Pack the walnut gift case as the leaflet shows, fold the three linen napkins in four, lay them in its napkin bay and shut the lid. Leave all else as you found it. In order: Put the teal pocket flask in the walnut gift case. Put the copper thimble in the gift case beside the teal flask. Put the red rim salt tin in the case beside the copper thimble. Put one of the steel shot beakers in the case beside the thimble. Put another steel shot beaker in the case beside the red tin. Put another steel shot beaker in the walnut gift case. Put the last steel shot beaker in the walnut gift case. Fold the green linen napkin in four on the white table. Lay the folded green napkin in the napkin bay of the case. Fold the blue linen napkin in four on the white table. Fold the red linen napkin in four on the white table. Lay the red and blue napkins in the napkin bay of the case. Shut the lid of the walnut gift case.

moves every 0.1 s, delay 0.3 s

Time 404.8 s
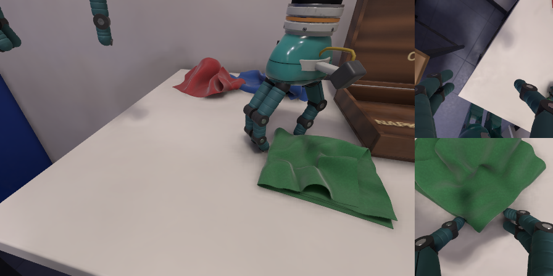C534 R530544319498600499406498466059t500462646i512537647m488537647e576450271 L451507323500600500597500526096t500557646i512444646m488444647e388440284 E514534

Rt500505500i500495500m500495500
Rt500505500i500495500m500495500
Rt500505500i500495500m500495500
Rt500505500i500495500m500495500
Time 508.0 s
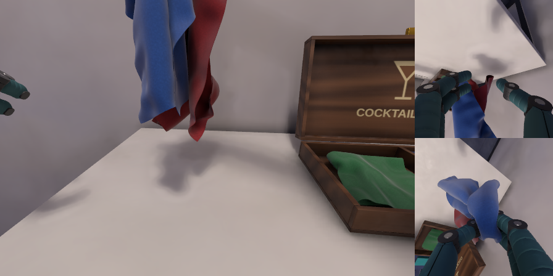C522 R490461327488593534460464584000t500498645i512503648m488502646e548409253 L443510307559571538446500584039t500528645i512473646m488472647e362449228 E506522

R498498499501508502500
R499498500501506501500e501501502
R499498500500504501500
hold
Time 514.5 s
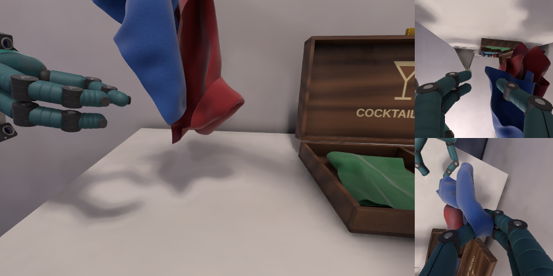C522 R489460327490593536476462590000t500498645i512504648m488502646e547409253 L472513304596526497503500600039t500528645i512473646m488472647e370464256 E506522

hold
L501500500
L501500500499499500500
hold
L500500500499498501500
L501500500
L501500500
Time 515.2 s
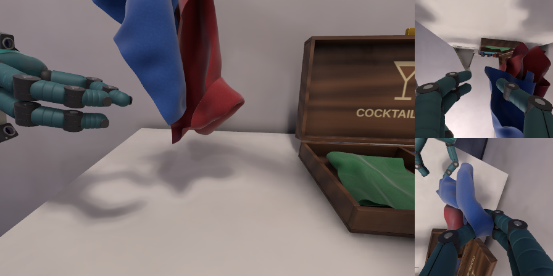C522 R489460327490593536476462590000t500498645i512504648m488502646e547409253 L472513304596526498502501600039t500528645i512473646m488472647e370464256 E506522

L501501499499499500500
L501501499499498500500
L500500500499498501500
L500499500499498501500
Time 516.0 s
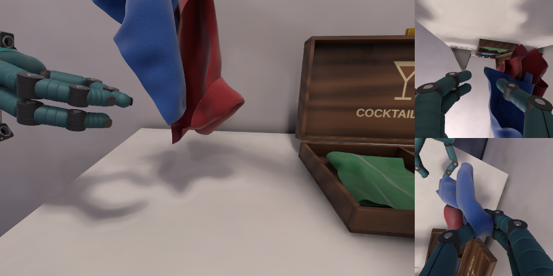C522 R489460327490593536476462590000t500498645i512504648m488502646e547409253 L473513304596528501498503600039t500528645i512473646m488472647e370463254 E506522

L500500500499498501500
L501500499
L501501499499499500500
L500500500499498500500
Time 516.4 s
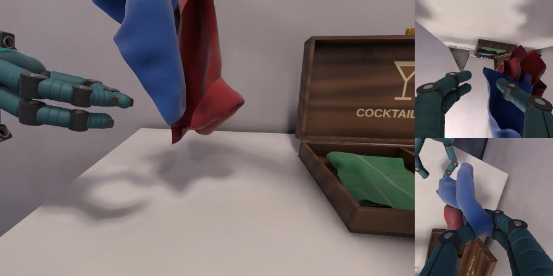C522 R489460327490593536476462590000t500498645i512504648m488502646e547409253 L473513304596529504495505600039t500528645i512473646m488472647e370462254 E506522

L500500500499498500500
L501500500499499500500
L501500500499499501500
L501500500499498501500
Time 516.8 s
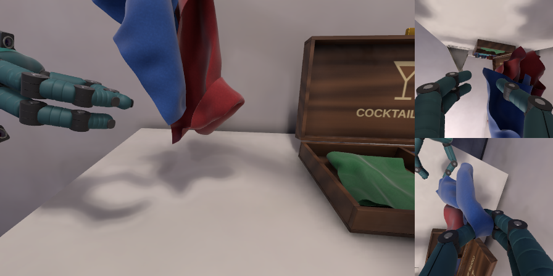C522 R489460327490593536476462590000t500498645i512504648m488502646e547409253 L473513304596529505492506600039t500528645i512473646m488472647e369462253 E506522

L500500499499498500500
L500500499498499500500
L500500500499499500500
L501500500499498500500
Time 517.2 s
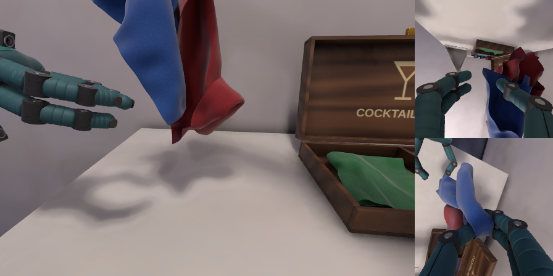C522 R489460327490593536476462590000t500498645i512504648m488502646e547409253 L473513303595530507490508599039t500528645i512473646m488472647e369462253 E506522

hold
L501500500499499500500
L501500500499498500500
L501500500499498500500
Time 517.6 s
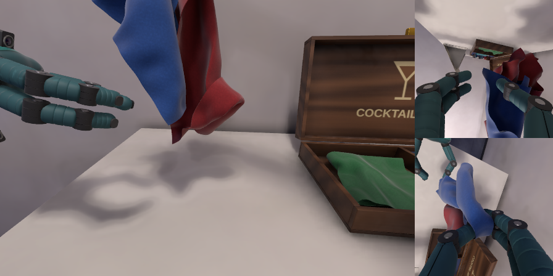C522 R489460327490593536476462590000t500498645i512504648m488502646e547409253 L474513303595530509488510599039t500528645i512473646m488472647e369462253 E506522

L500500500499499500500
L500500500499499500500
L500500500499498500500
L501500500498498500500
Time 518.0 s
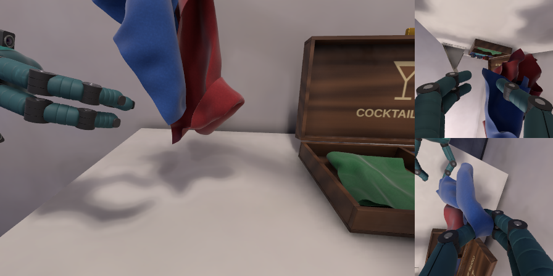C522 R489460327490593536476462590000t500498645i512504648m488502646e547409253 L474513303595530510486511598039t500528645i512473646m488472647e369462253 E506522

hold
L501500499499499500500
L501501499499498500500
L500501499499498500500
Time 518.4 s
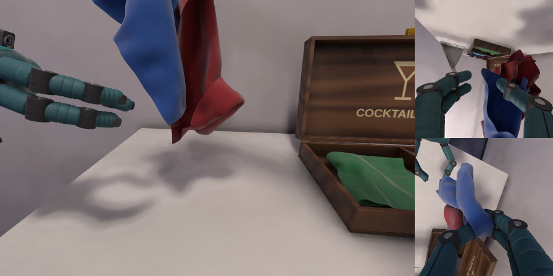C522 R489460327490593536476462590000t500498645i512504648m488502646e547409253 L474513303595530512484513598039t500528645i512473646m488472647e369462252 E506522

L500500500499498500500
hold
L501500500499499500500
L501500499498499500500
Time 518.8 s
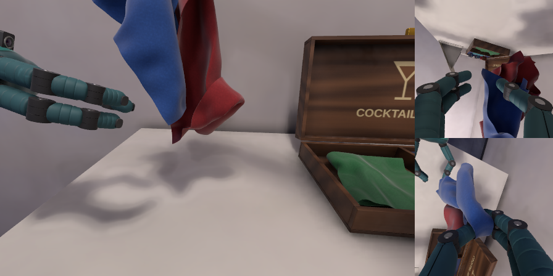C522 R489460327490593536476462590000t500498645i512504648m488502646e547409253 L474513303594531514481515597039t500528645i512473646m488472647e368462252 E506522

L501500499498498500500
L501500500499498500500
L501500500499498500500
hold
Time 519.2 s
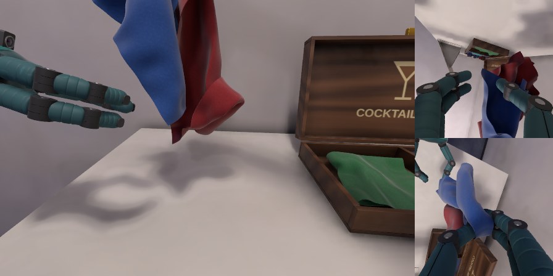C522 R489460327490593536476462590000t500498645i512504648m488502646e547409253 L475513303594531515479517596039t500528645i512473646m488472647e368462251 E506522

L500500500499499499500
L500500500499498499500
L501500500499498500500
L501501500499498500500
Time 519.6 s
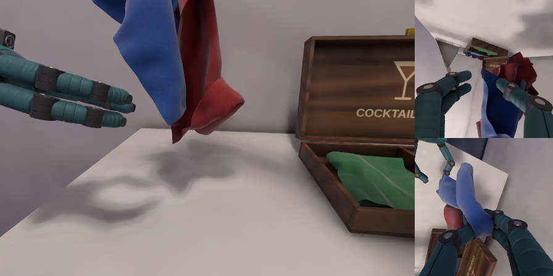C522 R489460327490593536476462590000t500498645i512504648m488502646e547409253 L475513303594531517477518596039t500528645i512473646m488472647e368462251 E506522

L501501499498499500500
L500500499498499499500
L500499500499498499500
L501500500
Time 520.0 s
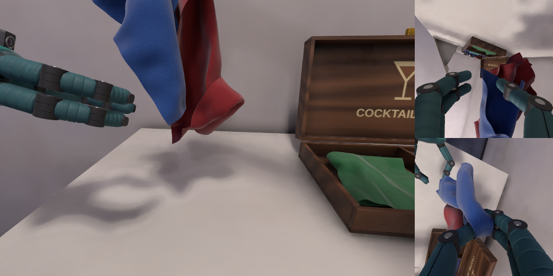C522 R489460327490593536476462590000t500498645i512504648m488502646e547409253 L475514303593531518475521594039t500528645i512473646m488472647e368462251 E506522

L501500500499499500500
L501501500499498500500
L500500500499498499500
hold
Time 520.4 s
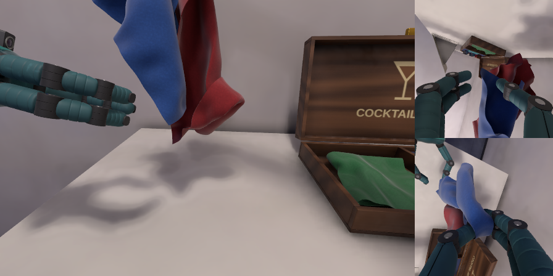C522 R489460327490593536476462590000t500498645i512504648m488502646e547409253 L475514303593530520473522594039t500528645i512473646m488472647e368462251 E506522

L500500500
hold
hold
L500500500499499500500
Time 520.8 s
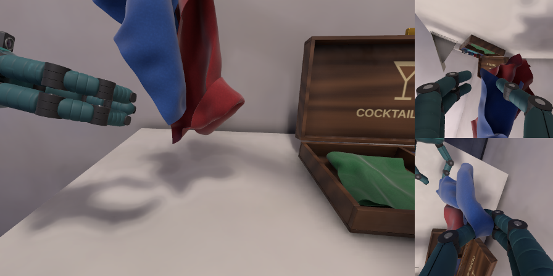C522 R489460327490593536476462590000t500498645i512504648m488502646e547409253 L475514303593530521471523593039t500528645i512473646m488472647e367463250 E506522

L501500499
L501500499499499500500
L501500499499498499500
L500500500499498499500
L500501500499498499500
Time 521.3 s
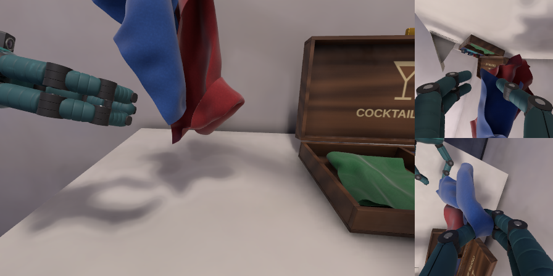C522 R489460327490593536476462590000t500498645i512504648m488502646e547409253 L476514303593530522470524592039t500528645i512473646m488472647e367463250 E506522

L500500500499498499500
L501500500
L501500500499499500500
L501501500498498499500
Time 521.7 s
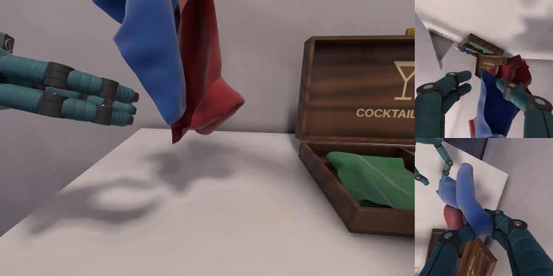C522 R489460327490593536476462590000t500498645i512504648m488502646e547409253 L476514303593529524468527591039t500528645i512473646m488472647e367464249 E506522

hold
L500500499499499499500
L501500499499498499500
L501500500499498499500
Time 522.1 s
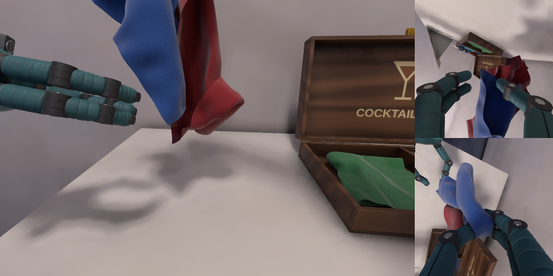C522 R489460327490593536476462590000t500498645i512504648m488502646e547409253 L476514303592528526466529590039t500528645i512473646m488472647e367465249 E506522

L501500500499498499500
hold
L500501499499499499500
L501500500499498499500
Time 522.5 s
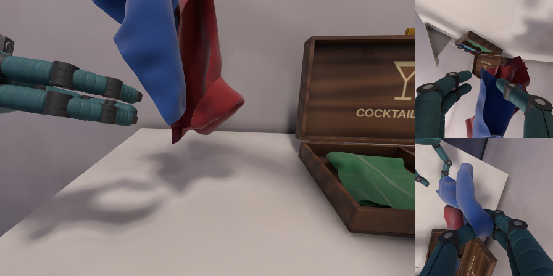C522 R489460327490593536476462590000t500498645i512504648m488502646e547409253 L476514303592527528464530588039t500528645i512473646m488472647e366467249 E506522

L501500500499498499500
L501500500499498499500
hold
L501501499499499499500
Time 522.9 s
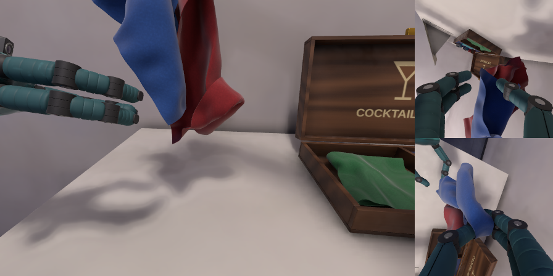C522 R489460327490593536476462590000t500498645i512504648m488502646e547409253 L477514303592527530462532587039t500528645i512473646m488472647e366468248 E506522

L501501499499498499500
L500500500499498499500
L500500500499498499500
L500500500499498498500
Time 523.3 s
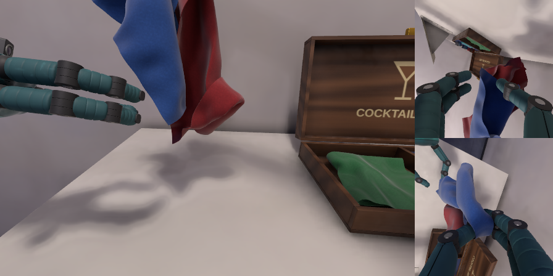C522 R489460327490593536476462590000t500498645i512504648m488502646e547409253 L477514303591526532461534585039t500528645i512473646m488472647e365470247 E506522

L501500500
L501500500500499499500
L501500500500498499500
L500501500499498499500
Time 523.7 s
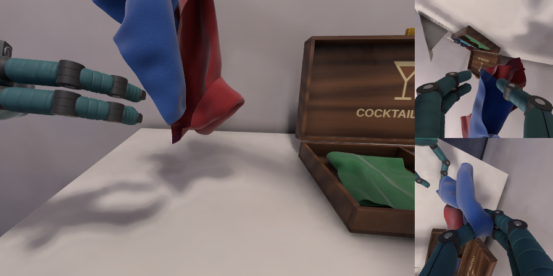C522 R489460327490593536476462590000t500498645i512504648m488502646e547409253 L477514303591524533460536584039t500528645i512473646m488472647e365473246 E506522

L501500499499498498500
hold
L501501500499498499500
L500500501499498499500
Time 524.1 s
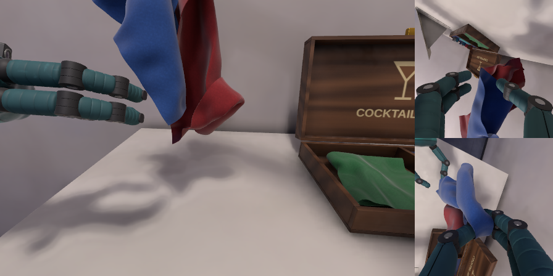C522 R489460327490593536476462590000t500498645i512504648m488502646e547409253 L477514303591523536458538583039t500528645i512473646m488472647e364476245 E506522

L500501500499498499500
L501500499500498498500
hold
L501501500499499499500
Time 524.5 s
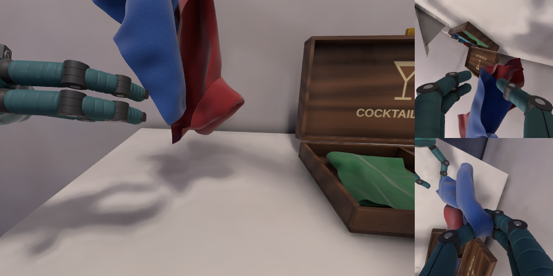C522 R489460327490593536476462590000t500498645i512504648m488502646e547409253 L478514303590522538456539581039t500528645i512473646m488472647e363479244 E506522

L501501500499498499500
L501501500499498498500
L501500500500498498500
L500500500500498499500
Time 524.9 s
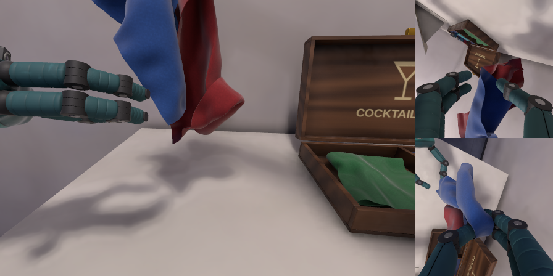C522 R489460327490593536476462590000t500498645i512504648m488502646e547409253 L478515303589521540455541580039t500528645i512473646m488472647e363484243 E506522

L501500499499498499500
L501500500499498498500
hold
L500500500500499498500
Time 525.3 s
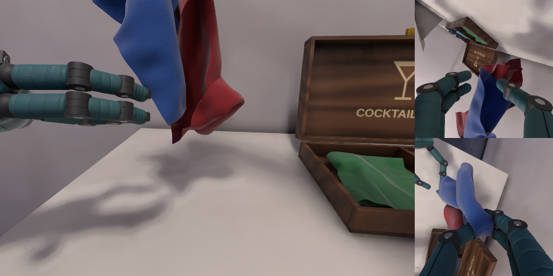C522 R489460327490593536476462590000t500498645i512504648m488502646e547409253 L478515302589519542454542578039t500528645i512473646m488472647e363488241 E506522

L501500500500498498500
hold
L502501500500498499500
L503501501500498499500
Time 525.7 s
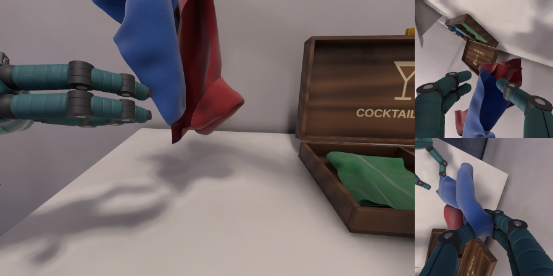C522 R489460327490593536476462590000t500498645i512504648m488502646e547409253 L479515303588517544453544577039t500528645i512473646m488472647e363493239 E506522

L505501502e505518499
L508501504500499499500e507518502
L509502505e508515506
L510501505
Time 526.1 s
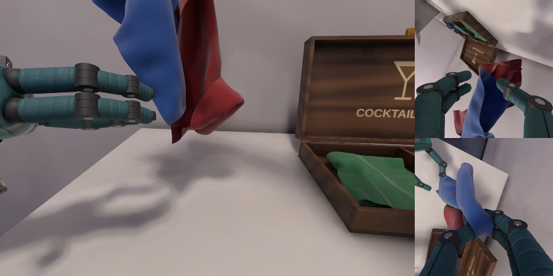C522 R489460327490593536476462590000t500498645i512504648m488502646e547409253 L480515303587516546452545575039t500528645i512473646m488472647e364499238 E506522

L509502504
L509500504
L508501504
L506501504
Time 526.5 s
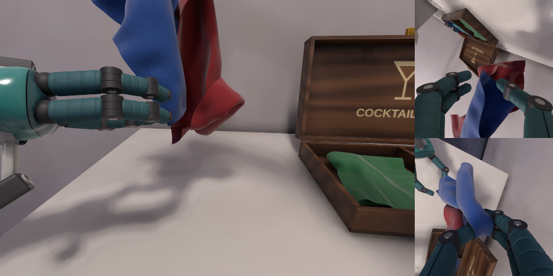C522 R489460327490593536476462590000t500498645i512504648m488502646e547409253 L484515305587515547452545575039t500528645i512473646m488472647e368504241 E506522

hold
hold
L500500500
hold
